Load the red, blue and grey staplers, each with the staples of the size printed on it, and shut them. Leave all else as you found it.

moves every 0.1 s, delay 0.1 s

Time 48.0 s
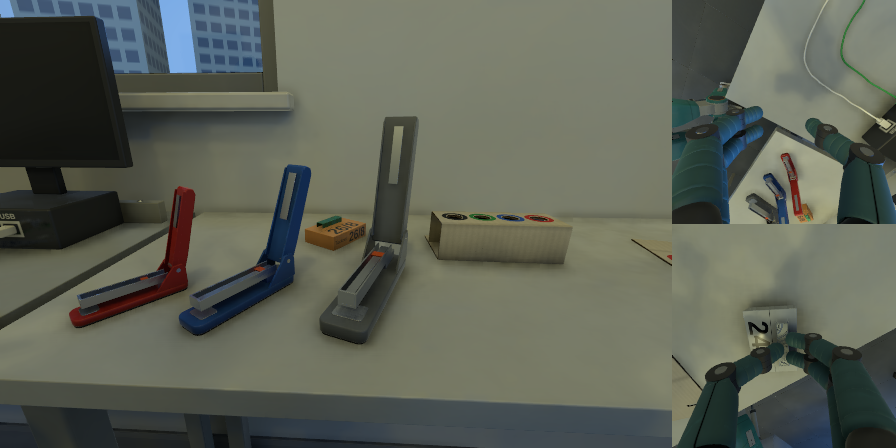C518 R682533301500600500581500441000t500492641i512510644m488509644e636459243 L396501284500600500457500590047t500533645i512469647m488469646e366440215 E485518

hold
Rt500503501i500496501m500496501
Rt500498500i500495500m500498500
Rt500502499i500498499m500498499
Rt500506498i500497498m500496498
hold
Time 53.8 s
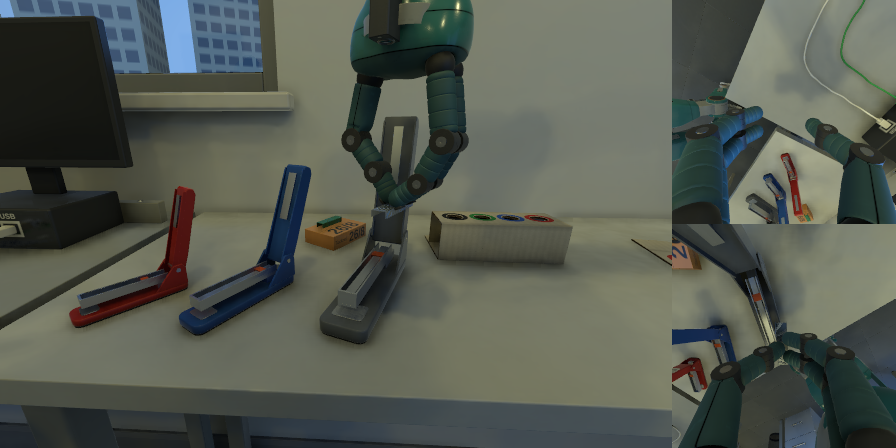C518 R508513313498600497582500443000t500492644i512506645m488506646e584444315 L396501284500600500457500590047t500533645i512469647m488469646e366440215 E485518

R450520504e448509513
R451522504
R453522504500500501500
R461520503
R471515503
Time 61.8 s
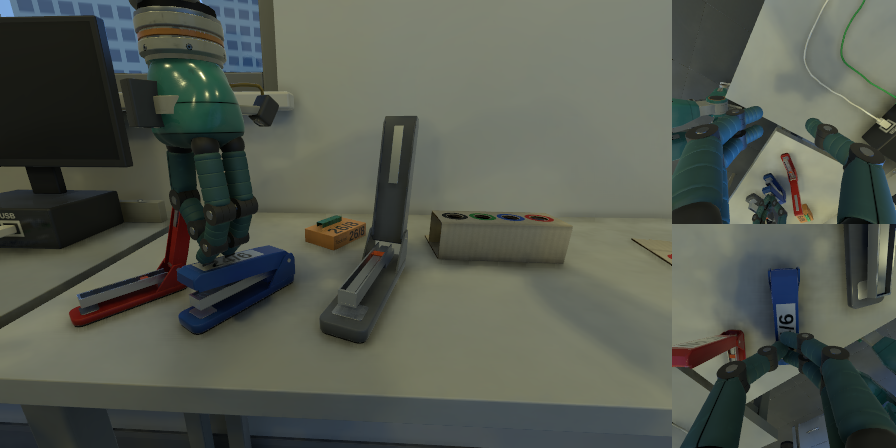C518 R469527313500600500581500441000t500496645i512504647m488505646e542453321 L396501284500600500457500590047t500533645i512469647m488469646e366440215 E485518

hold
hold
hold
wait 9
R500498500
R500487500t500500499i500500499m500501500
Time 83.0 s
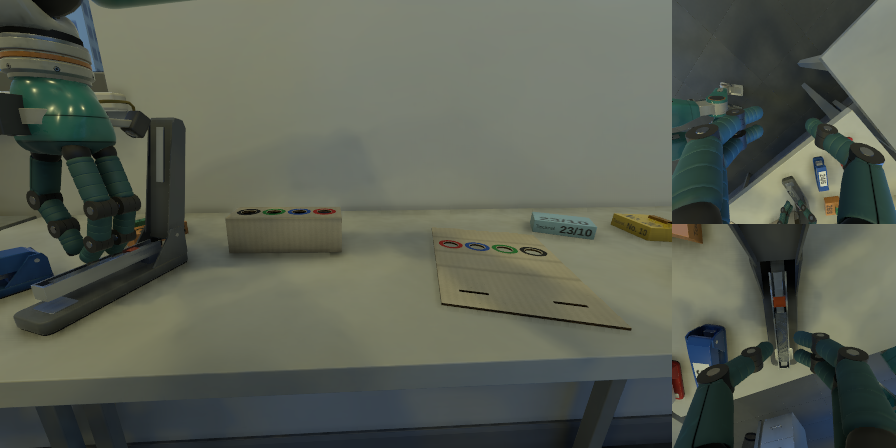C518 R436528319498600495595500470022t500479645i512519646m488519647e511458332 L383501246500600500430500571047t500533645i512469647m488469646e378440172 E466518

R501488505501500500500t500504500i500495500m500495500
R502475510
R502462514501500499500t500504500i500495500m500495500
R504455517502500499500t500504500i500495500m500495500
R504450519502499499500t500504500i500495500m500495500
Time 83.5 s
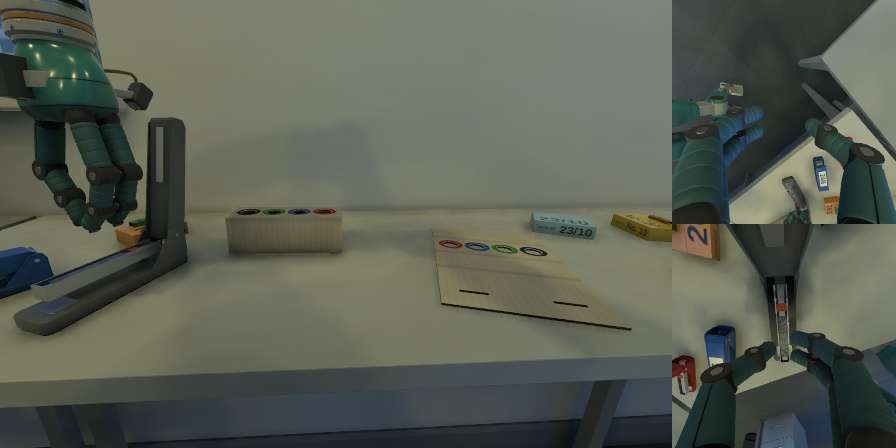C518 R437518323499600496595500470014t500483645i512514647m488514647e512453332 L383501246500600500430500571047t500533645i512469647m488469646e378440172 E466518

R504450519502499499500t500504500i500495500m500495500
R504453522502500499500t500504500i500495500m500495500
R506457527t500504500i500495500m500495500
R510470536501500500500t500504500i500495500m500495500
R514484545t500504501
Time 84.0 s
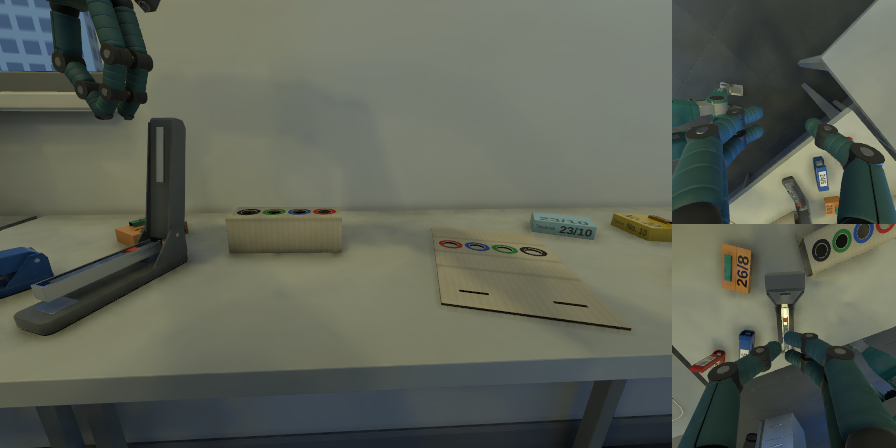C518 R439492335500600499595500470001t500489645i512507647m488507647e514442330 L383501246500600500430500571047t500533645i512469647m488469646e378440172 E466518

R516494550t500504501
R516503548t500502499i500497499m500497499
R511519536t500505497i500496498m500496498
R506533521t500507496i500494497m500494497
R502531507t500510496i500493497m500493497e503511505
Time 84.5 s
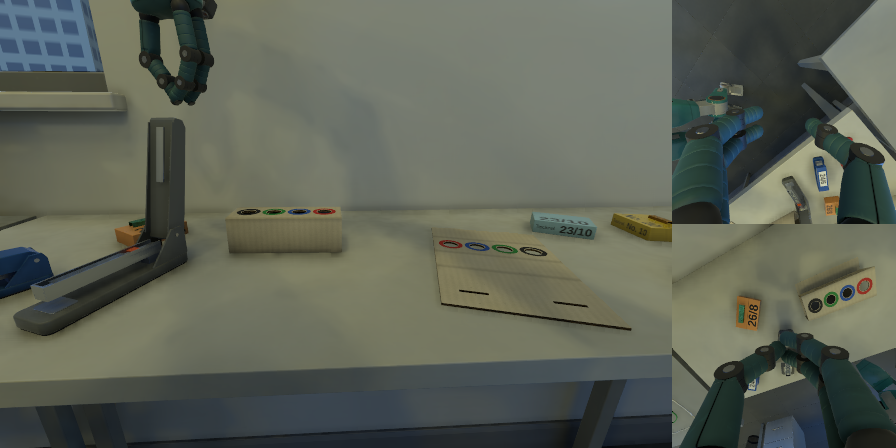C518 R447491358500600500595500470000t500493645i512503646m488503646e516444331 L383501246500600500430500571047t500533645i512469647m488469646e378440172 E466518

R499519496t500502499i500498499m500498499
R493506479i500499500m500499500
R489498465
R487496459t500502499
R487497459
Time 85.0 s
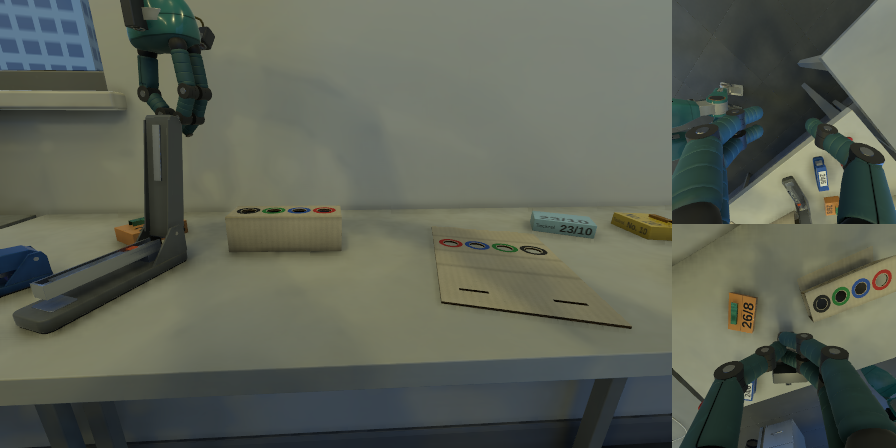C518 R445499352500600500596500470000t500494645i512503646m488503646e517446333 L383500247500600500430500571047t500533645i512469647m488469646e377440172 E466518

R487502459
R487507460
R488513462
R489519465
R490525468
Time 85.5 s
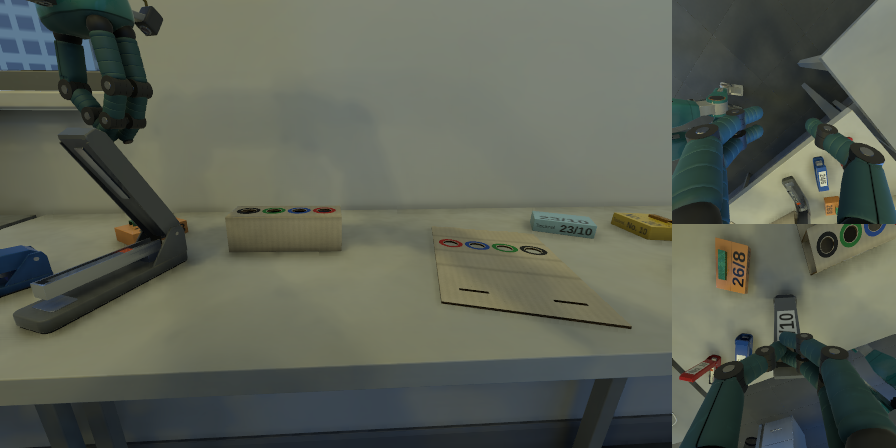C518 R437503329500600500595500470000t500494645i512503646m488503646e512445330 L383500247500600500430500571047t500533645i512469647m488469646e378440172 E466518

R491529472
R493533476
R494534481500500500500
R496529488e493510498
R498519493
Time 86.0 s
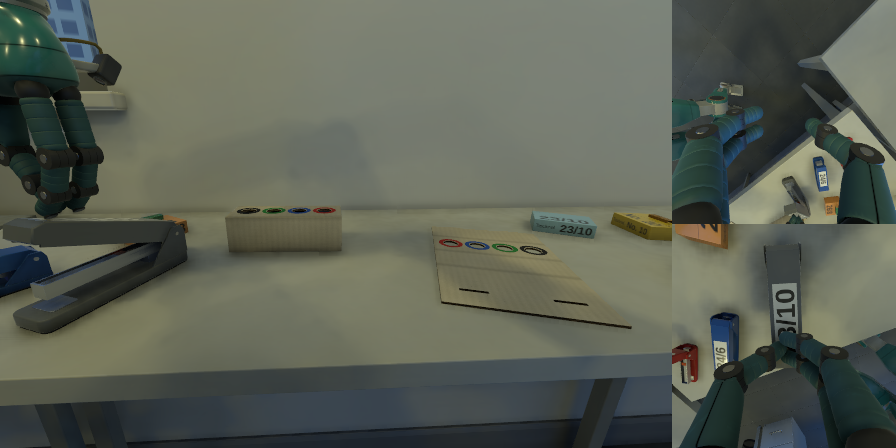C518 R433518316500600500595500470000t500494645i512503646m488503646e507452329 L383500247500600500430500571047t500533645i512469647m488469646e378440172 E466518

R499509497
hold
R500500501
hold
hold
hold
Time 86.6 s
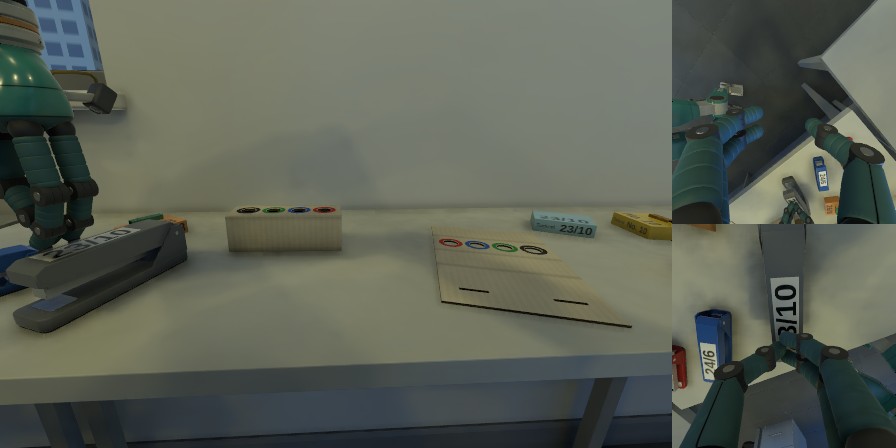C518 R433523314500600500596500470000t500494645i512503646m488503646e506453329 L383500247500600500430500571047t500533645i512469647m488469646e377440172 E466518

R503489501t500501499i500500499m500500499
R510478502t500494500i500507500m500507500
R527478507t500488501i500514501m500514501
R543485511500499500500t500486501i500515501m500515501
R551490514
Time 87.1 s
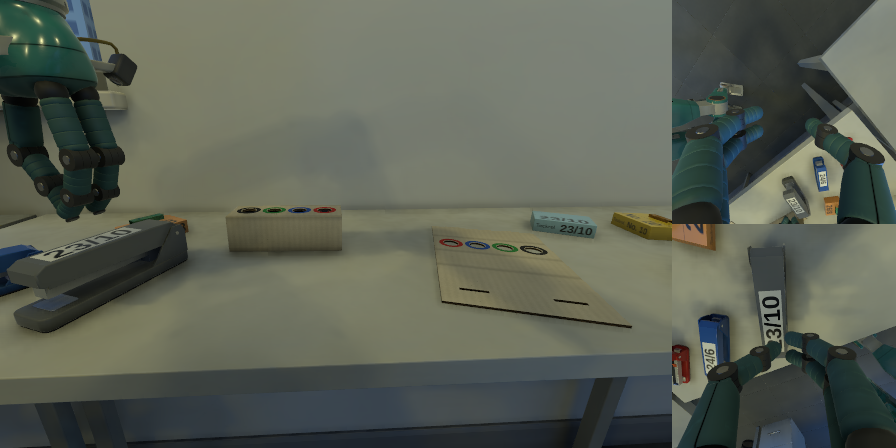C518 R441515317500600500596500470009t500486645i512512647m488512647e512449331 L383500247500600500430500571047t500533645i512469647m488469646e378440172 E466518

R553491514499499499500
R553491513499499499500
R552492513
R552493514500499500500e554493502
R552494514e553494498
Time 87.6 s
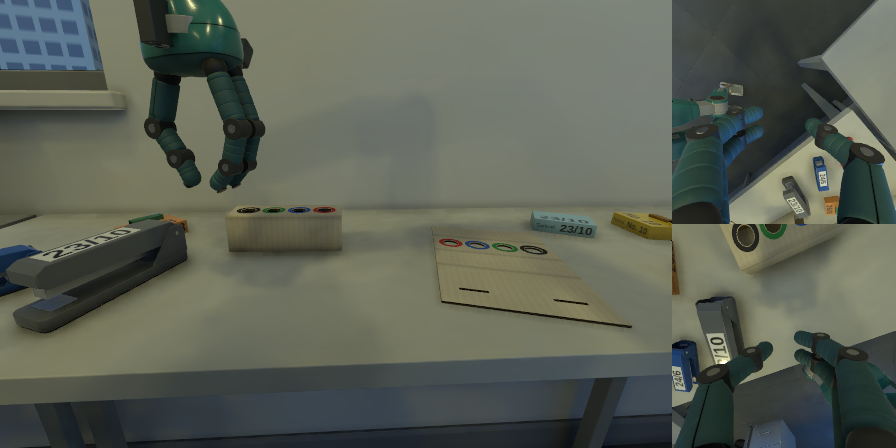C518 R469510324499600500596501472023t500479645i512519647m488519647e541445338 L383500247500600500430500571047t500533645i512469647m488469646e377440172 E466518

R552494513499499499500e554497495
R553495513499498499500e554499491
R552496514e554500487
R552497514e552501483
R552497513500499499500e550500479
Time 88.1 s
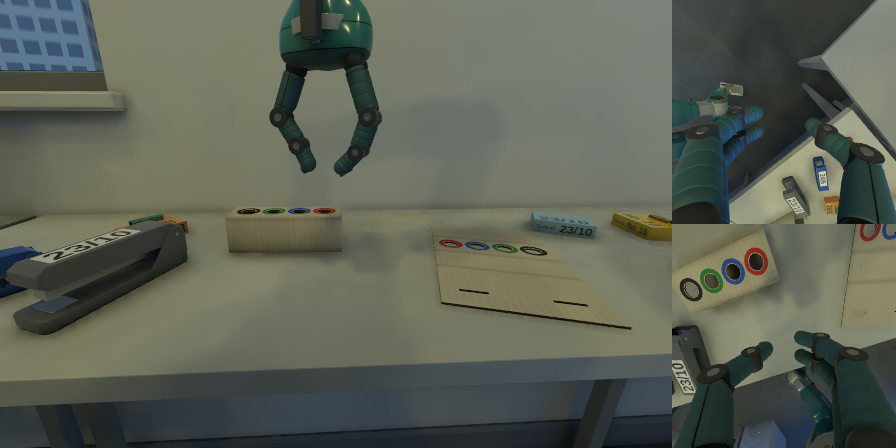C518 R498508332499600500597501474023t500479645i512519647m488519647e571444334 L383501246500600500430500571047t500533645i512469647m488469646e377440172 E466518

R553498513
R552499514500499500500
R552500514
R552500514499499500500
R552501514
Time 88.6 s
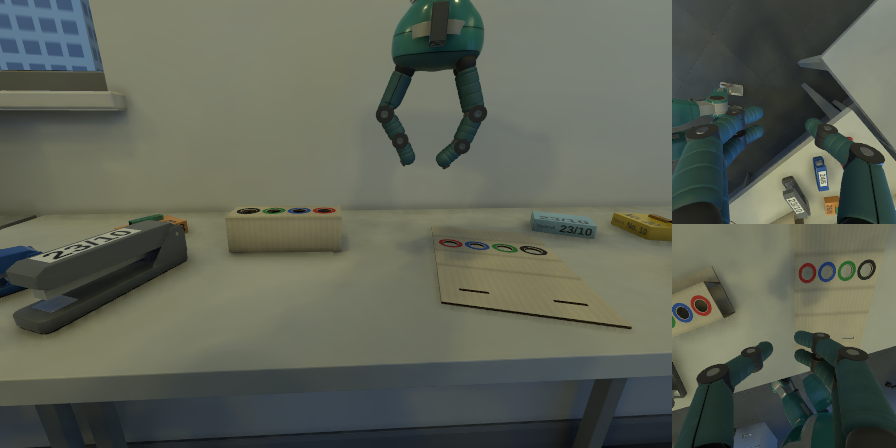C518 R527507340499600500597501476023t500479645i512519647m488519647e597445320 L383501247500600500430500571047t500533645i512469647m488469646e377440172 E466518

R552502514500499500500
R552503514e527503467
R552504513500499499500e523503469
R552504514500498499500e519504472
R552505514
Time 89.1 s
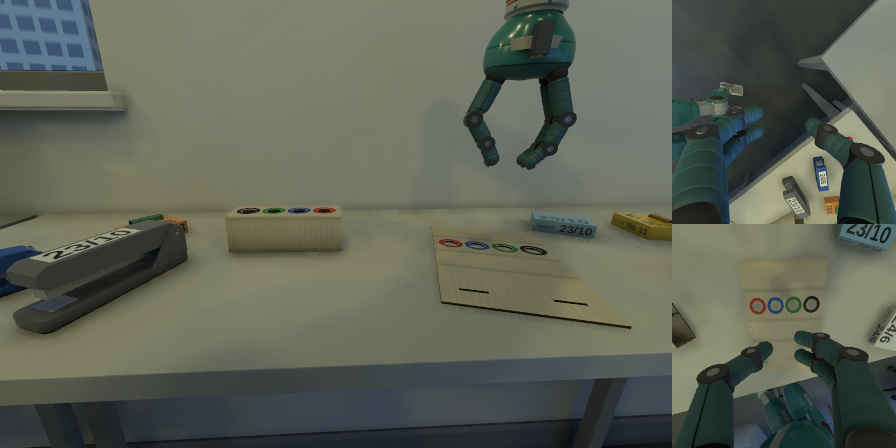C518 R556508348500600500598500478023t500479645i512519647m488519647e613446302 L383501246500600500430500571047t500533645i512469647m488469646e377440172 E466518

R552506514500499500500
R552507514
R551508514501499500500e508502483
R551509514e506504488
R552510514500499500500e504503492
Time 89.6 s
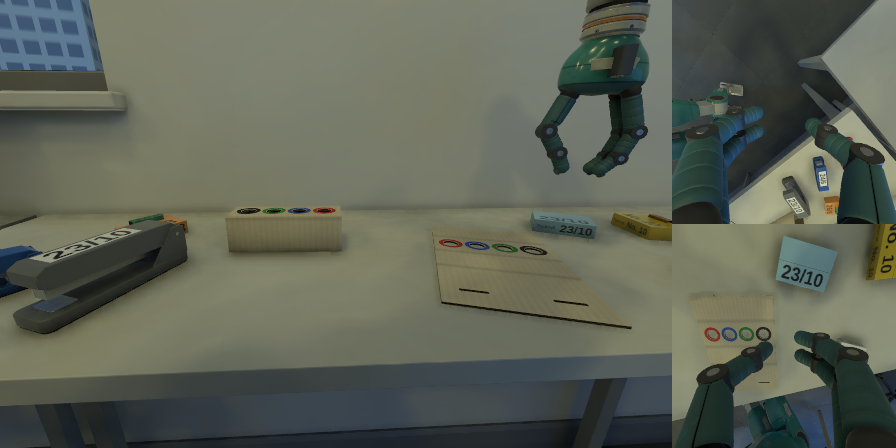C518 R587513357500600500598500480023t500479645i512519647m488519647e620447289 L383501247500600500430500571047t500533645i512469647m488469646e378440172 E466518

R552511514500499500500e502502496
R551512514
R551513514501499499500
R550514514501498499500
R550515514e496505513
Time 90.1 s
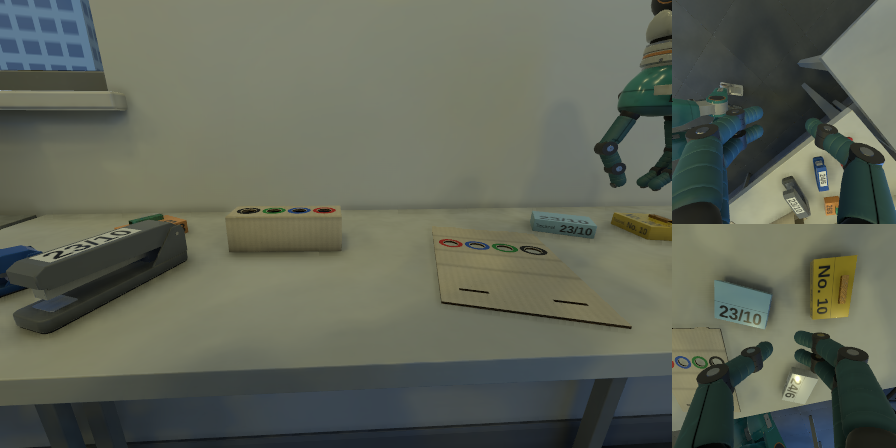C518 R615520364500600500598500482023t500479645i512519647m488519647e620448290 L383500247500600500430500571047t500533645i512469647m488469646e378440172 E466518

R549515514500499500500e494507517
R541514511
R530511508
R516505505
R505501502
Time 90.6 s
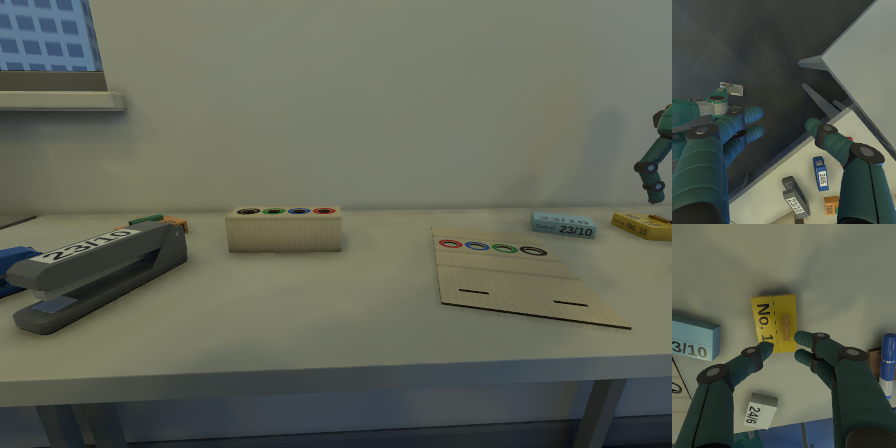C518 R634526370500600500599500483023t500479645i512519647m488519647e617450298 L383501247500600500430500571047t500533645i512469647m488469646e378440172 E466518

hold
hold
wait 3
R500504502t500501500i500498500m500498500
R500509503500499500500t500505499i500496499m500496499
R500512504t500503500i500496500m500496500
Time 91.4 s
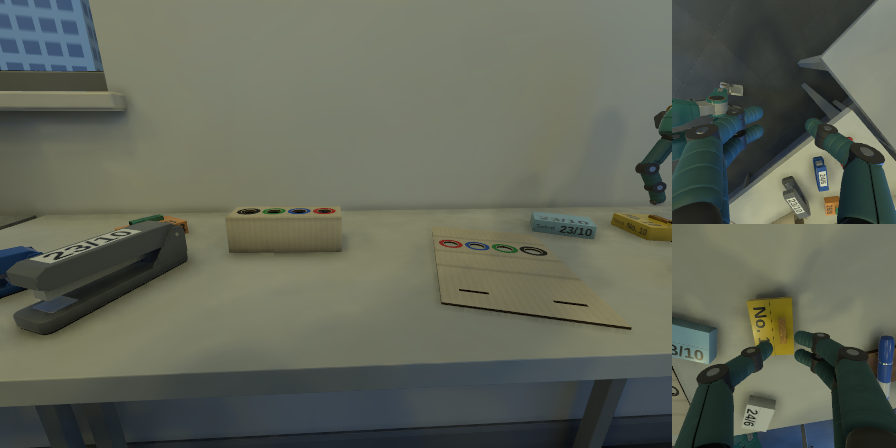C518 R635527370500600500599500483023t500479645i512519647m488519647e616450299 L383501246500600500430500571047t500533645i512469647m488469646e378440172 E466518

R500512504t500503499i500497499m500497499
R500510503t500507498i500494498m500494498
R500508501t500502500i500498500m500498500
R500506500t500504499i500496499m500496499
R500504500t500498501i500502501m500502501
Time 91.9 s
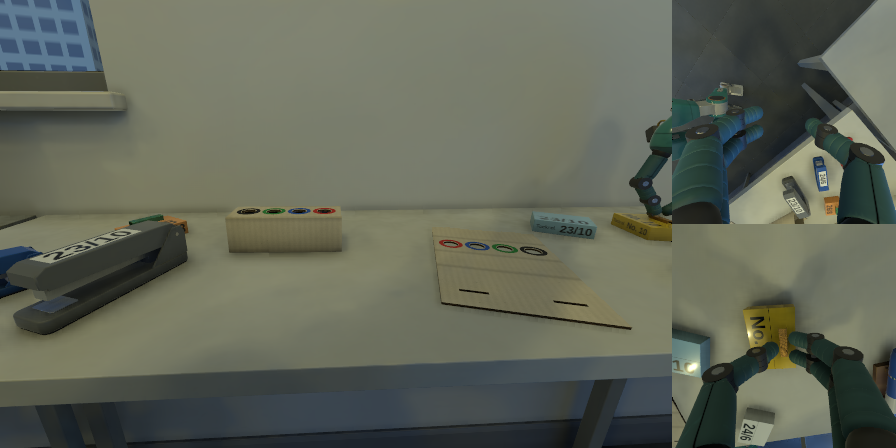C518 R635532372500600500599500484010t500486644i512513645m488513646e614451303 L383501247500600500430500571047t500533645i512469647m488469646e378440172 E466518

Rt500498501
Ri500503501m500503501
hold
hold
Rt500504500i500496500m500495500
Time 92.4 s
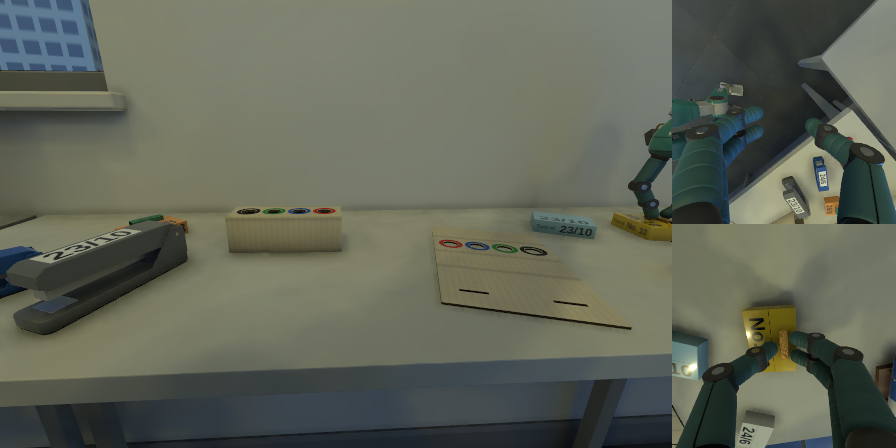C518 R634533372500600500599500484013t500484645i512514646m488515646e614451304 L383501247500600500430500571047t500533645i512469647m488469646e378440172 E466518

Rm500495500
Rt500504500i500495500m500495500
Rt500504500i500495500m500495500
Rt500504500i500495500m500495500
Rt500499500i500499500m500497500
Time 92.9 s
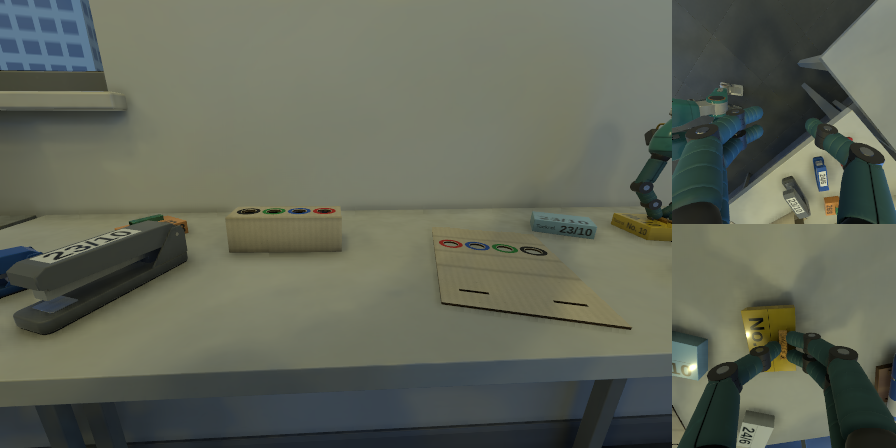C518 R635533372500600500599500484004t500489645i512510647m488509647e614451303 L383501246500600500430500571047t500533645i512469647m488469646e378440172 E466518

Rt500504498i500497498m500497498
Rt500505497m500497498
Rt500506498i500496499m500497499
Ri500497499m500497499
hold
hold
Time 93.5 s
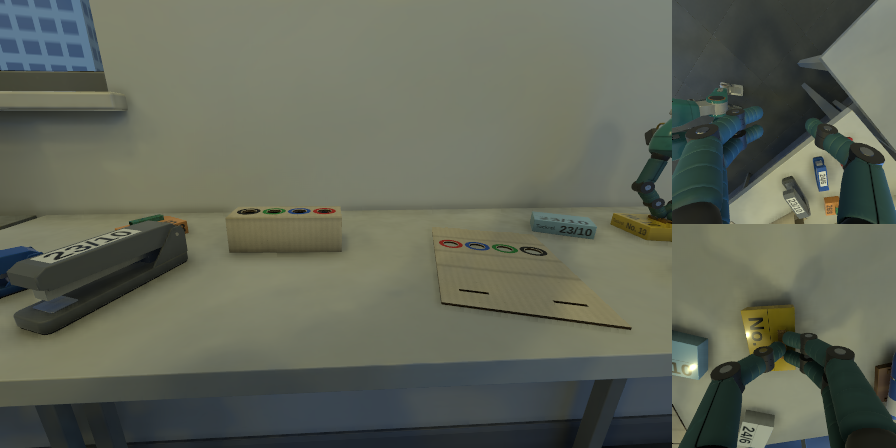C518 R635533372500600500599500484000t500494643i512506646m488506646e614451303 L383501246500600500430500571047t500533645i512469647m488469646e378440172 E466518

Rt500502500m500497499
Rt500503499i500497499
R500501500m500496498
R500500500t500504498i500497499
R500496500t500505498i500496499m500496498
R500491500t500506497i500496498m500495498
R500486500i500495498
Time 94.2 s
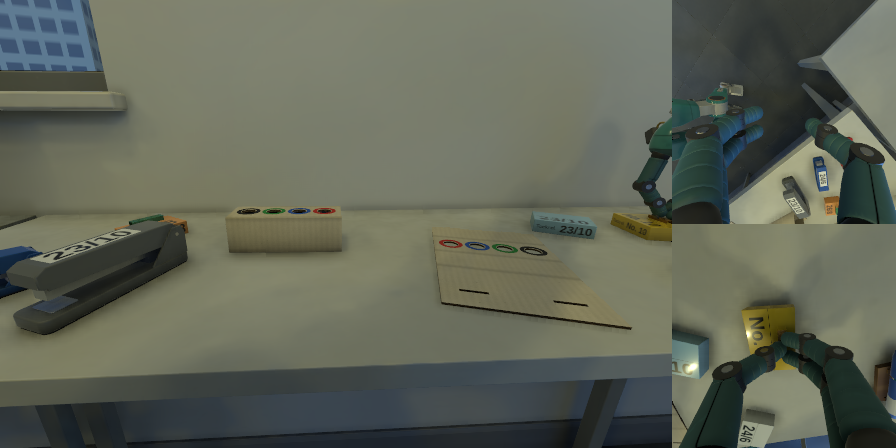C518 R634532372500600500599500484000t500494644i512505645m488505645e614451303 L383501246500600500430500571047t500533645i512469647m488469646e378440172 E466518

R501481500t500507496m500494497
R500479501t500508496i500494497m500493497
R500481500
R500487500
hold
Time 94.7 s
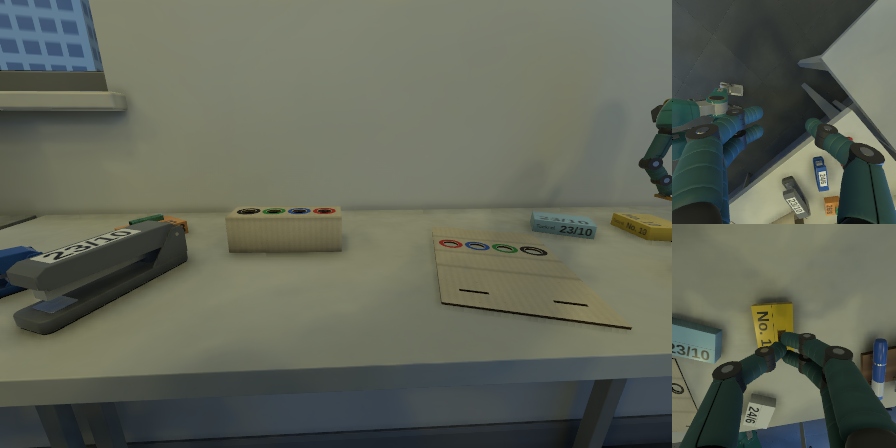C518 R635523372500600500599500484000t500494644i512505645m488505645e615449300 L383501247500600500430500571047t500533645i512469647m488469646e378440172 E466518

hold
hold
R500500500
R500498500
R498489498
R495478494
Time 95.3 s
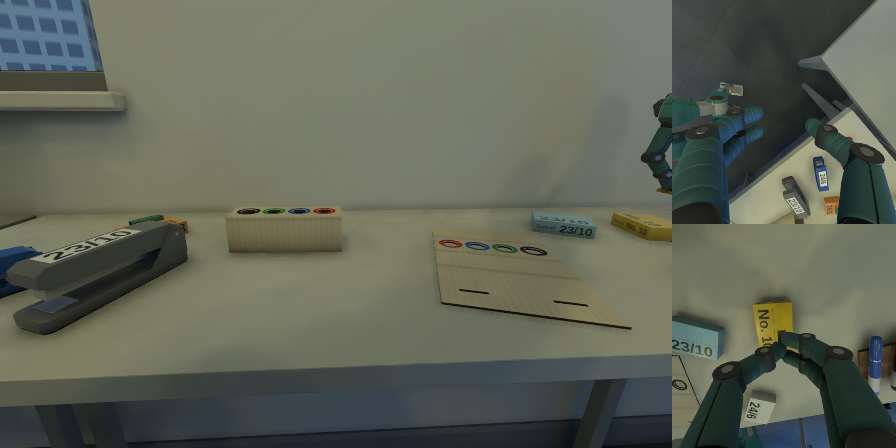C518 R634521372500600500599500484000t500494644i512505645m488505645e616449299 L383501247500600500430500571047t500533645i512469647m488469646e378440172 E466518

R491468488
R488465483
R486476481
R486491482
R491499489
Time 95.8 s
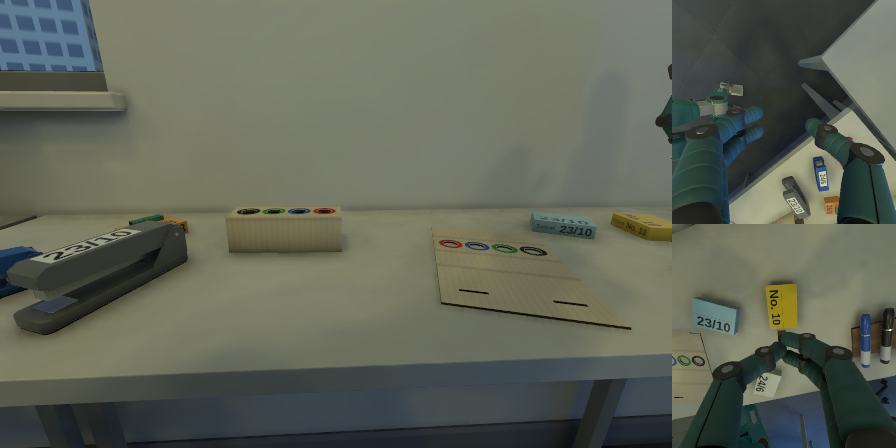C518 R629507364500600500599500484000t500494644i512505645m488505645e620446288 L383501246500600500430500571047t500533645i512469647m488469646e378440172 E466518

R497500496
hold
hold
hold
B502504500
B506511500
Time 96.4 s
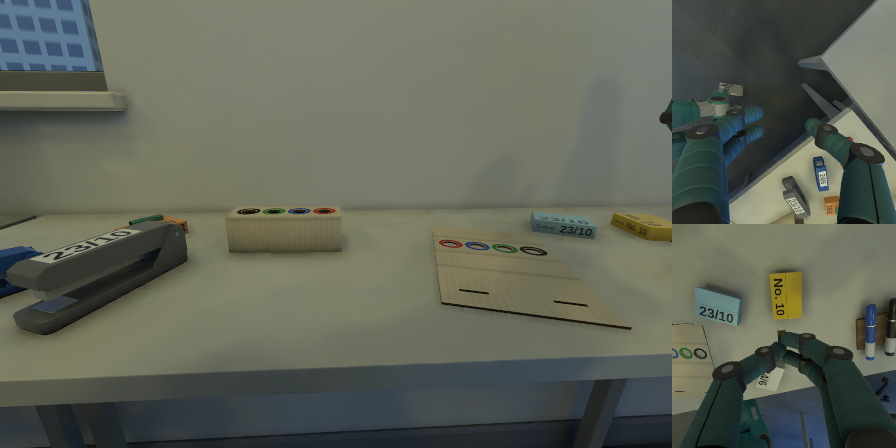C518 R627506362500600500599500484000t500494644i512505645m488505645e621445287 L383501247500600500430500571047t500533645i512469647m488469646e378440172 E466518

B510518500
B514524500
B517529500
B518532500
B518533500
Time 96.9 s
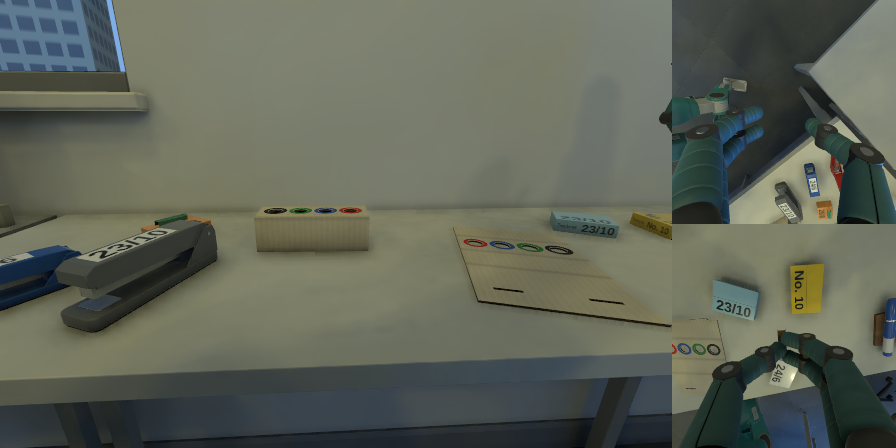C518 R627507362500600500599500484000t500494644i512505645m488505645e621445287 L383501246499600500430500571047t500533645i512469647m488469646e377440172 E466518

B518532499
B517530499
B514525500
B511519500
B507513500
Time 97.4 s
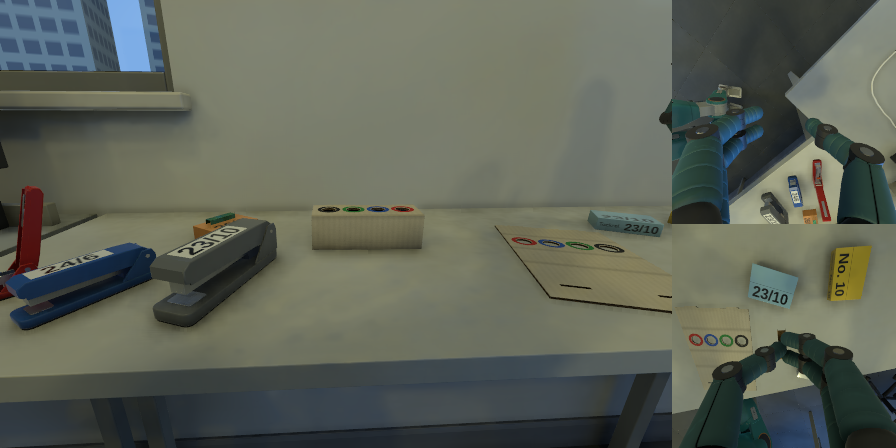C518 R627506362500600500599500484000t500494644i512505645m488505645e620445287 L383501247500600500430500571047t500533645i512469647m488469646e377440172 E466518

hold
hold
hold
hold
hold
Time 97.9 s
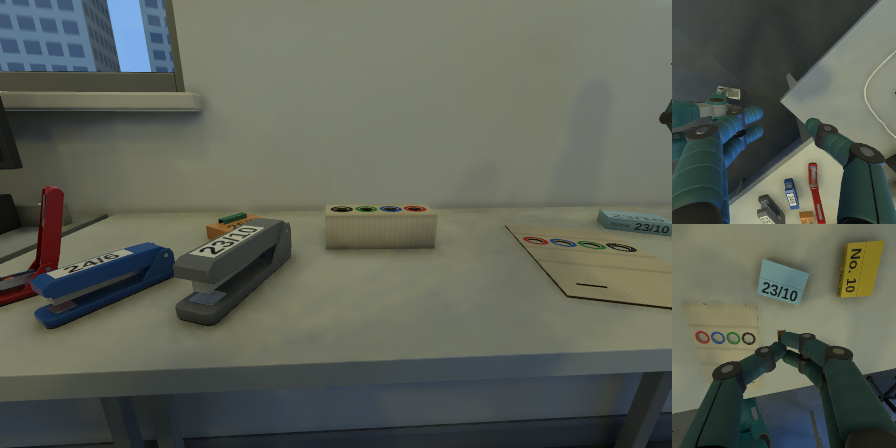C518 R627507362500600500599500484000t500494644i512505645m488505645e620445287 L383501246500600500430500571047t500533645i512469647m488469646e377440172 E466518

hold
hold
hold
E507500
E528500
E560500
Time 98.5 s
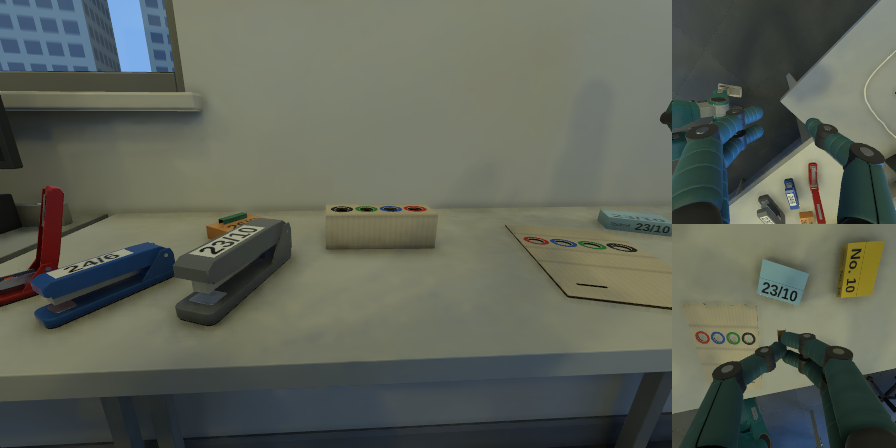C518 R628506361500600500599500483000t500494644i512505645m488505645e621445286 L383501247500600500430500572047t500533645i512469647m488469646e377440172 E466518

E593500
E617500
E626500
E617500
E592500
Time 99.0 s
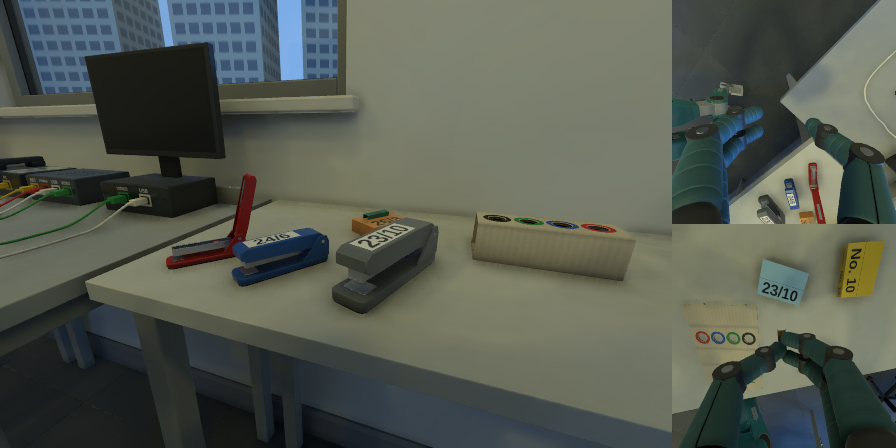C518 R675506288500600500580500440000t500494644i512505645m488505645e635445224 L405501298500600500471500596047t500533645i512469647m488469646e366440234 E493518

E557500
hold
hold
hold
hold
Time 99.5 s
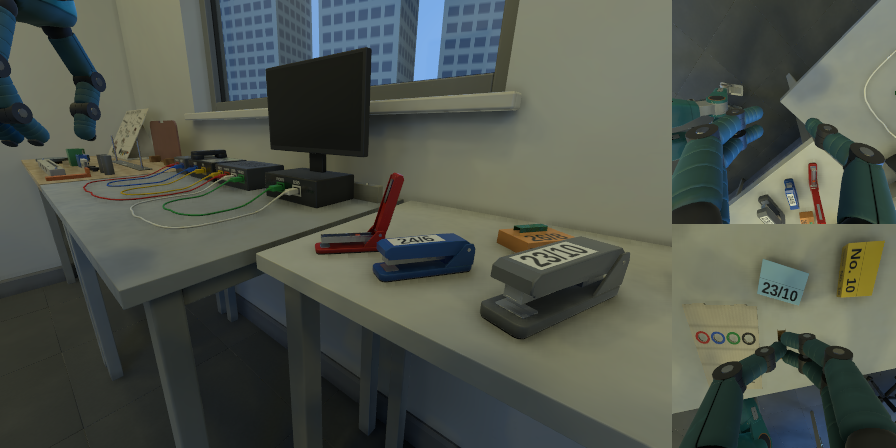C518 R685506228500600500556500417000t500494644i512505645m488505645e627445180 L433501325500600500503500600047t500533645i512469647m488469646e375440277 E512518

hold
hold
R488497508500501500500
R474493517500502500500
R460493527500502500500
R451495533499503501500e497499495
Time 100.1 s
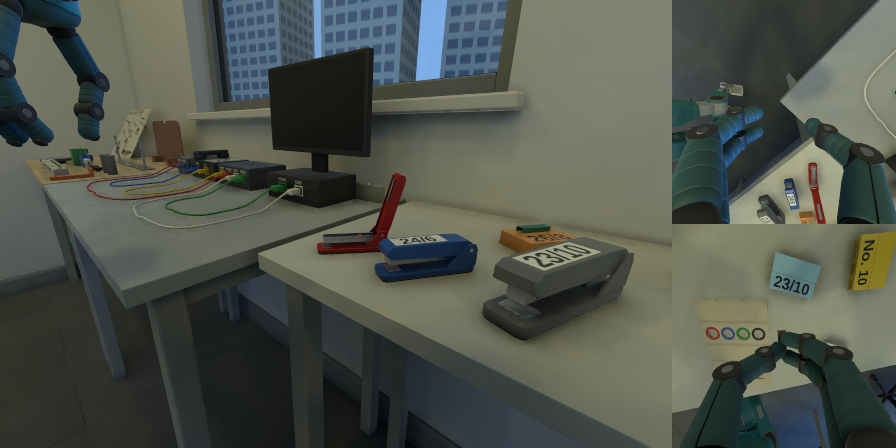C518 R675504234500600500554500416000t500494644i512505645m488505645e625444178 L433501325500600500503500600047t500533645i512469647m488469646e376440277 E512518

R447496536499504501500e500500500
R446497537500504501500e502499504
R446499536500503501500e504499509
R446499536500503501500e507499515
R447500536500504501500e510501520
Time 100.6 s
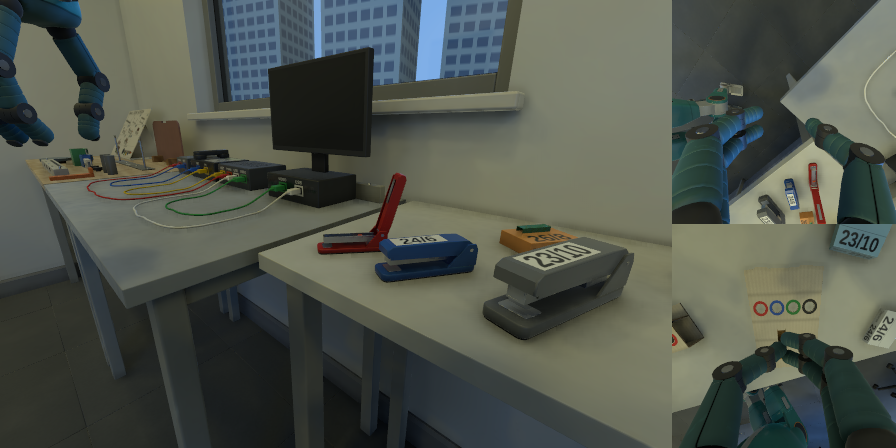C518 R646503254499600499549500413000t500494644i512505645m488505645e626443181 L433501325500600500503500600047t500533645i512469647m488469646e376440277 E512518

R447500536500504501500
R447501536500504501500
R447502536499504501500
R447502537499504500500
R447502537500504500500
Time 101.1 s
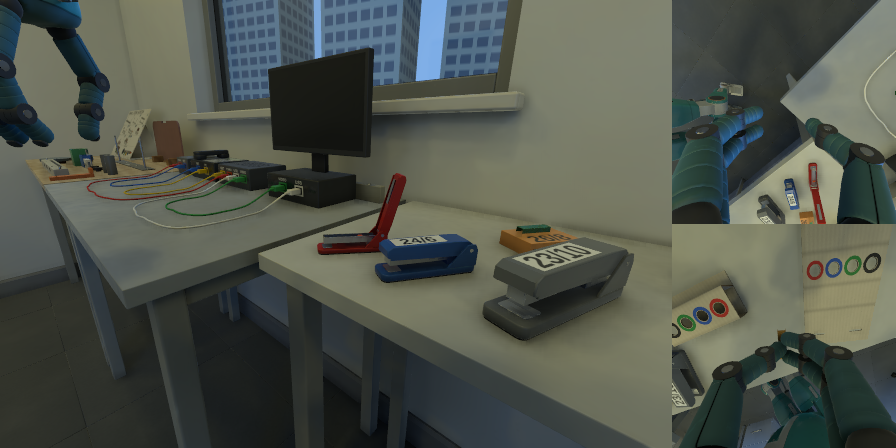C518 R619504271498600499543500410000t500494644i512505645m488505645e632443195 L433501325500600500503500600047t500533645i512469647m488469646e376440277 E512518

R447502536500504501500
R447502536500504501500
R447503537500503500500e498506562
R447504537501503500500e491503563
R447504537501504501500
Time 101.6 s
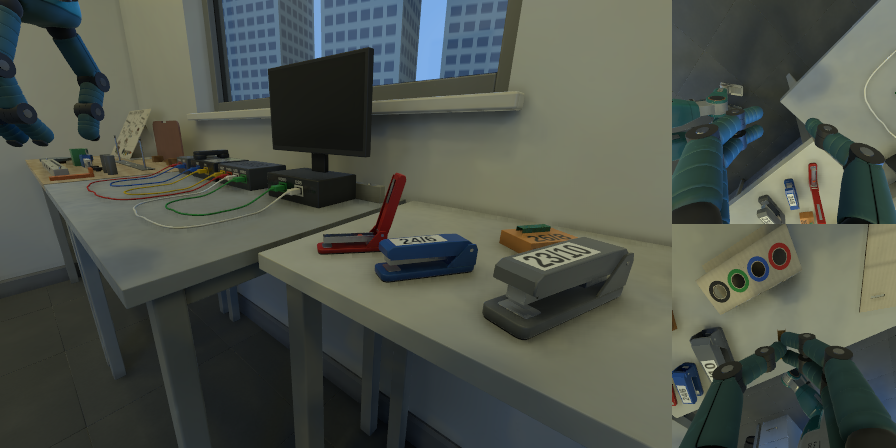C518 R589505291498600499538499407000t500494644i512505645m488505645e634446227 L433501325500600500503500600047t500533645i512469647m488469646e376440277 E512518

R447504537500504501500
R447505537500504500500
R447506537501504500500e469504556
R447506536501503501500e464504552
R447507536500503501500e460503548
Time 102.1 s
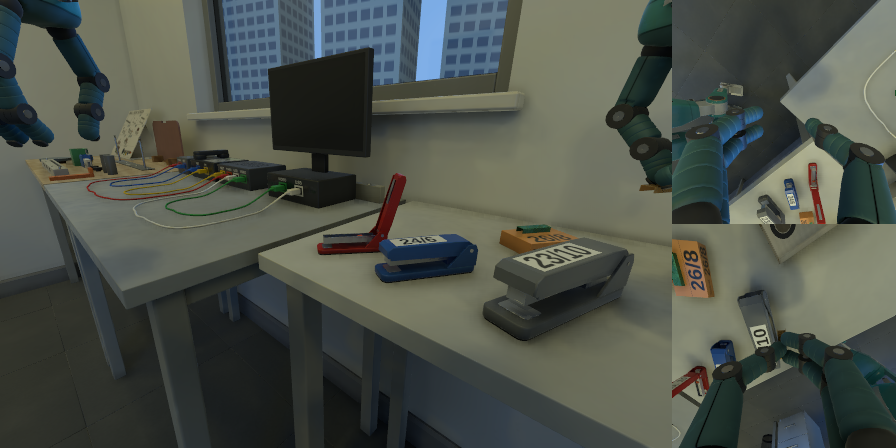C518 R560508311497600499531500405000t500494644i512505645m488505645e621449260 L433501325500600500503500600047t500533645i512469647m488469646e376440277 E512518

R447508537500503501500
R447509537501503500500
R447511536501504500500
R447512536501504501500
R448514536501503501500
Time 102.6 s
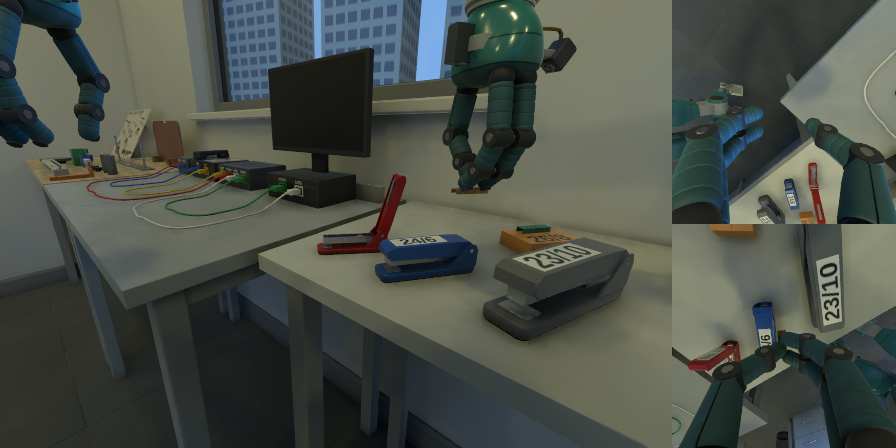C518 R530513331496600498524499403000t500494644i512505645m488505645e596452284 L433501325500600500503500600047t500533645i512469647m488469646e376440277 E512518

R449516536501503501500
R449521535501503501500
R453526532501503500500
R466529524501503500500
R480528515
